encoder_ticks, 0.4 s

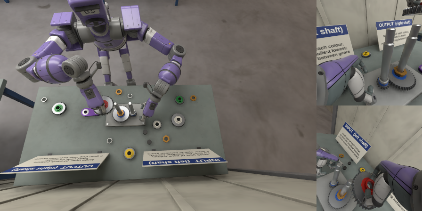R joints 139 27 -71 94 -106 91 -127, 577 -23 245, -1 3 -100, 97 23 0, 17, tips 17 24 107, 17 68 108, 6 45 63, -10 43 55. L joints 103 56 -60 98 88 -57 30, 590 150 70, -13 -47 -87, -96 28 0, 27, tips 16 -18 106, 16 -76 107, 6 -44 74, -10 -40 66. Torso joints 276. Base. Camera 874 152 944, -33 12 -93, 19 98 6
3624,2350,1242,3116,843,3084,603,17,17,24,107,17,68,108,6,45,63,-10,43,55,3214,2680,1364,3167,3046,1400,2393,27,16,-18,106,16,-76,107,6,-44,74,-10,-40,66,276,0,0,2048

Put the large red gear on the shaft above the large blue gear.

3625,2309,1234,3108,833,3084,631,2,19,40,101,20,52,101,6,45,63,-10,43,55,3214,2681,1364,3168,3046,1400,2393,27,16,-18,106,16,-75,108,6,-44,74,-10,-40,65,277,0,0,2048
